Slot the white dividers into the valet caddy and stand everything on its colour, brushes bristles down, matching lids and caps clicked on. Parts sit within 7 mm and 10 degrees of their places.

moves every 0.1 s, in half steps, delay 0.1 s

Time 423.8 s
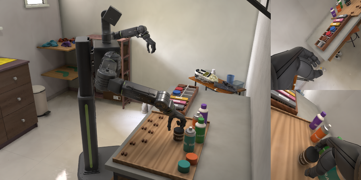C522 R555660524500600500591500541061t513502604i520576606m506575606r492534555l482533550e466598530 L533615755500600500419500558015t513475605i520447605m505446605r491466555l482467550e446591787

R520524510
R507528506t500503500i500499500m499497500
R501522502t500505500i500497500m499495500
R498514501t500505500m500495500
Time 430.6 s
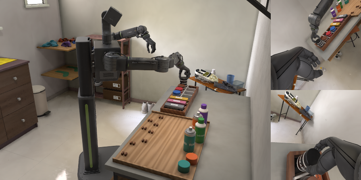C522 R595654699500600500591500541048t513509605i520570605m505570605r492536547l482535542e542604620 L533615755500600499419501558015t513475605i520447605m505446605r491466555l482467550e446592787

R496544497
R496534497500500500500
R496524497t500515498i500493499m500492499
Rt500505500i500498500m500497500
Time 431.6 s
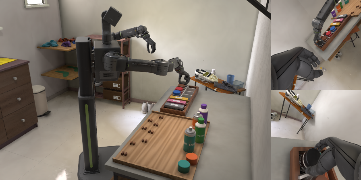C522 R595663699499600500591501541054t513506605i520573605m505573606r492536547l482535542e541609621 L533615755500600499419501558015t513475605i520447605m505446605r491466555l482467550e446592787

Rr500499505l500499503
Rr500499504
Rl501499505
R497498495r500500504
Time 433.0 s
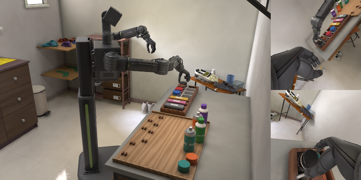C522 R595657698499600500591500541055t513505605i520573605m505573606r492534555l482533550e542605618 L533615755500600499419501558015t513475605i520447605m505446605r491466555l482467550e446592787

R500408411t499501500i500498500m500498500e509448412 Le502498499
R501430380t499504500i500496500m500495500e505462385
R501450362t500504500i500495500m500495500
R501470352t500504500i500496500
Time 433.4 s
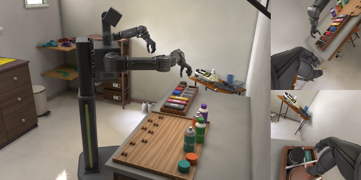C522 R596645687500600501591500541050t513508605i520571605m505570605r492534555l482533550e543599607 L533615755500600499419501558015t513475605i520447605m505446605r491466555l482467550e446593787

R501480347t500505500m500497500
R500486345t501513498i499494499m500493499r500500498l500500498
R500488345t500502500i500498500m500499500r500500501l501500500e462498377
R500490345t500497500i500501500m500502500r500500501l500500501e455496382
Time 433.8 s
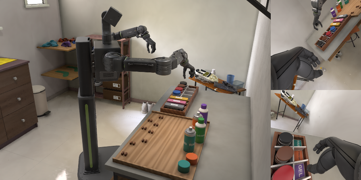C522 R596640661500600501591500541033t513518604i520564605m505564605r492534554l482533549e539598581 L533615755500600499419501558015t513475605i520447605m505446605r491466555l482467550e446592787

R502488344e450496389
R503488346e444498396
R503488346e441500404
R501488347e438500412
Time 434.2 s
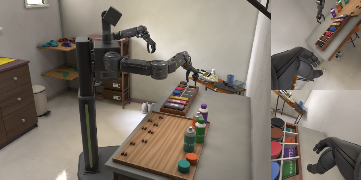C522 R597639640500600501591500541041t513513604i520567605m505567605r492534556l482533550e532597567 L533615755500600499419501558015t513475605i520447605m505446605r491466555l482467550e446592787

R501488347499502498500e436500420
R502488349e436500426
R502488349e437500437
R502488349e440500444
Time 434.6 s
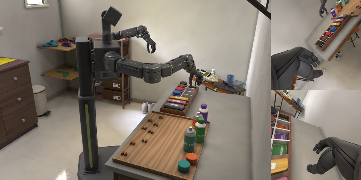C522 R597637615500600500591500541042t513512604i520567605m505567605r492534556l482533550e521597553 L533615755500600499419501558015t513475605i520447605m505446605r491466555l482467550e446592787

R502488349e444500451
R500488350e447500459
R500488350e453500467
R501490352e460502472
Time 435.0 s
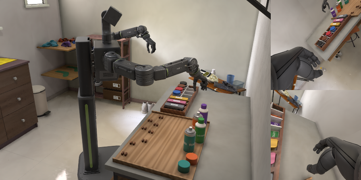C522 R598635588500600501591499541042t513512604i520567605m505567605r492534556l482533550e509597543 L533615755500600499419501558015t513475605i520447605m505446605r491466555l482467550e446592787

R501494356e468502480
R501502380e480504485
R500510411e489504492
R498512450e494504496
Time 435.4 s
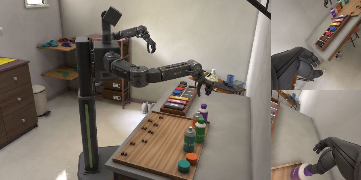C522 R598634566500600501591499541042t513512604i520567605m505567605r492534556l482533550e505598540 L533615755500600500419501558015t513475605i520447605m505446605r491466555l482467550e446592787

Re497502499
hold
hold
hold
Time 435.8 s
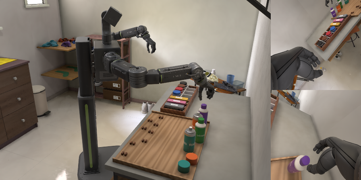C522 R598636562500600500591500541042t513512604i520567605m505567605r492534556l482533550e504598540 L533615755500600500419500558015t513475605i520447605m505446605r491466555l482467550e446592787

hold
hold
hold
R499498503
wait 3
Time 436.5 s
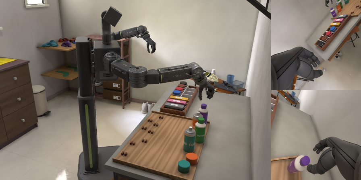C522 R599636562500600500591500541042t513512604i520567605m505567605r492534556l482533550e505598540 L533615755500600500419500558015t513475605i520447605m505446605r491466555l482467550e446592787

hold
R496512502
R497528504500498500500
R497544504
R499552503
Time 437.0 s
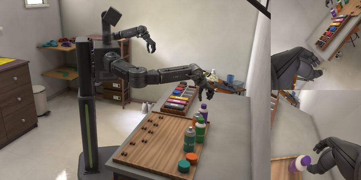C522 R598639563500600500591500541042t513512604i520567605m505567605r492534556l482533550e504599540 L533615755500600500419500558015t513475605i520447605m505446605r491466555l482467550e446592787

R498552501
R498546501t500503500i500497500m500498500
R497532499t500505500i500495500m500495500
R496518500t500505500i500495500
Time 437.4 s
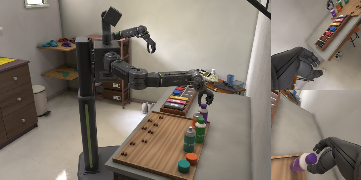C522 R599646563500600500591500541039t513514604i520565605m505566605r492534556l482533550e505600540 L533615755500600500419500558015t513475605i520447605m505446605r491466555l482467550e446592787

Rt500504500i500495500m500495500
R498502501t500504500i500495500m500496500
R498500501t500504500i500495500m500495500
Rt500504500i500495500m500496500
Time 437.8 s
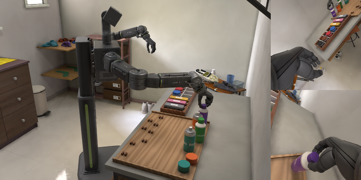C522 R598648563500600500591500541027t513519605i520559605m505559605r492534556l482533550e505601540 L533615755500600500419500558015t513475605i520447605m505446605r491466555l482467550e446592787

Rt500499500i500501500m500498500
Rt500508498i499496499m500497499r500500499l501500499
Rt501517496i499492498m500494498r500500497l501500498
Rt502519494i499490497m500492497
Rt501514496i499492498m500493498l501500498
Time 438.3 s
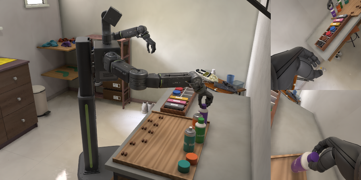C522 R598648563500600500591500541024t513521604i520557605m505558605r492534554l482533549e504601540 L533615755500600500419500558015t513475605i520447605m505446605r491466555l482467550e446592787

Rt501515496i499491498m499492497r500500498l500500498
R498488501r500500498
R498472501i499492498m500493498r500500498l500500498
R498446514
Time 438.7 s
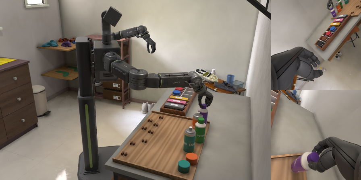C522 R598648563500600500591500541023t513521604i520557605m505557605r492534551l482533547e504601540 L533615755500600500419500558015t513475605i520447605m505446605r491466555l482467550e446592787

R497418537t502518495i499491497m500492497r500500498l500501498
R497406568t502520494i498490497m500491496r500500498
R496416599t502522493i498489497m499490496r500500498l500501498e525474515 Le502498499
R495438622r500501498
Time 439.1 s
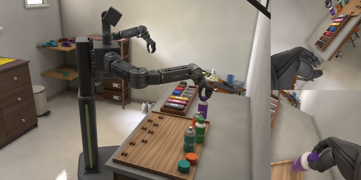C522 R598636569500600500591500541023t513521604i520557605m505557605r492534549l482534544e505599540 L533615755500600500419500558015t513475605i520447605m505446605r491466555l482467550e446592787

R497460634l500501499
R498476640l500501499
R497484643
R495488644i499488497r499501499
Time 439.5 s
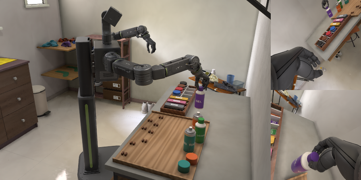C522 R598630593500600500591500541023t513521604i520557605m504557605r492535548l482535543e513596546 L533615755500600500419500558015t513475605i520447605m505446605r491466555l482467550e446592787

R495488644e561490553
R495488644e561484560
R495488644
R495488644
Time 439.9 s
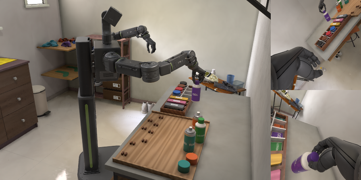C522 R598629616500600500591500541023t513521604i520557606m504557605r491535547l482535543e522594555 L533615755500600500419500558015t513475605i520447605m505446605r491466555l482467550e446592787

R495488644
R495490644
R497492643
R495500639e554494601
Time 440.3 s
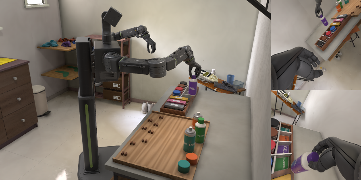C522 R598628639500600500591500541023t513521604i520557606m504557605r491535547l482535543e532593568 L533615755500600500419500558015t513475605i520447605m505446605r491466555l482467550e446593787

R495514635e548498601
R495526611501502497500e537504587
R496536575e524514560
R496534539e511512532
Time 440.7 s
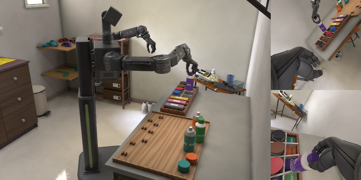C522 R597631659500600500591500541023t513521604i520557606m504557605r491535547l482535543e539593582 L533615755500600499419501558015t513475605i520447605m505446605r491466555l482467550e446592787

R498522514e504508514
Re504508509
Le503494501
Re502502504
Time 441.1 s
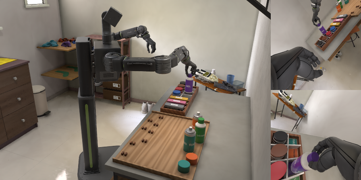C522 R598634661501600500591499541023t513521604i520557606m504557605r491535547l482535543e539594584 L533615755500600499419501558015t513475605i520447605m505446605r491466555l482467550e446593787

hold
hold
hold
R498508496503498501500
